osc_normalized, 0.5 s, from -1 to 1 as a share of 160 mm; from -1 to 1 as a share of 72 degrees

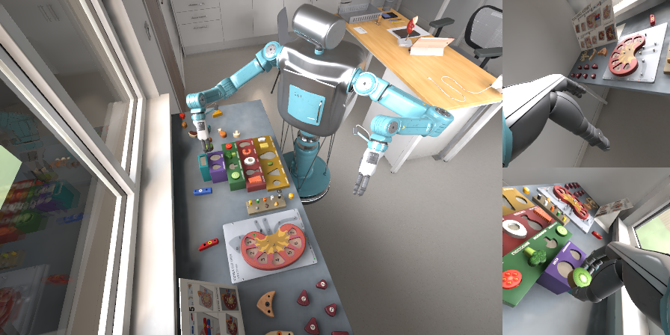R 608 -270 151, 0 -1 -100, 72 70 -1, 37, tips 15 20 125, 24 72 125, 7 73 125. L 459 406 243, 0 0 -100, -96 -26 0, 96, tips 15 12 123, 21 -106 124, 4 -106 125. Base. Camera 1118 420 1032, -47 -39 -79, -60 80 -4

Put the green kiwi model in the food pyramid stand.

[0.005, 0.219, -0.181, 0.005, -0.003, 0.056, 0.53, 0.000, 0.000, 0.000, 0.000, 0.000, 0.000, 0.000, 0.000, 0.000, 0.000, 0.000, 0.000, 0.000, 0.000, 0.000, -1.00, 0.000, 0.000, 0.000, 0.000, 0.000, 0.000, 0.000, 0.000, 0.000, 0.000, 0.000, 0.000]
